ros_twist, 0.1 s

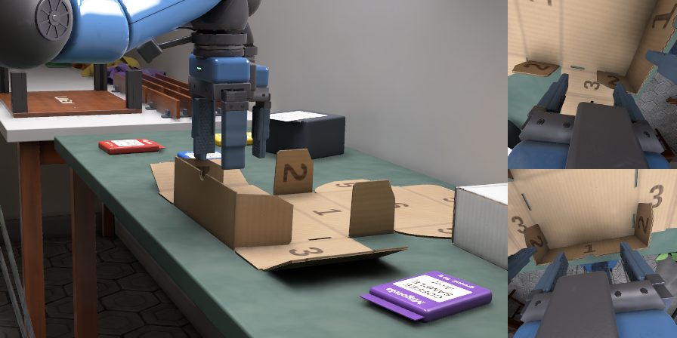R 381 -17 101, 1 0 -100, 0 -100 0, 94. L 446 105 77, -2 0 -100, -100 0 2, 81. Base. Camera 9 -995 300, 39 90 -21, 92 -39 2

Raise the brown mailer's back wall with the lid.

right_twist: {linear: {x: -0.033, y: 0.000, z: -0.061}, angular: {x: 0.00, y: 0.00, z: 0.00}}
right_gripper: {position: 0.094}
left_twist: {linear: {x: 0.000, y: 0.000, z: 0.000}, angular: {x: 0.00, y: 0.00, z: 0.00}}
left_gripper: {position: 0.080}
cmd_vel: {linear: {x: 0.000, y: 0.000}, angular: {z: 0.00}}
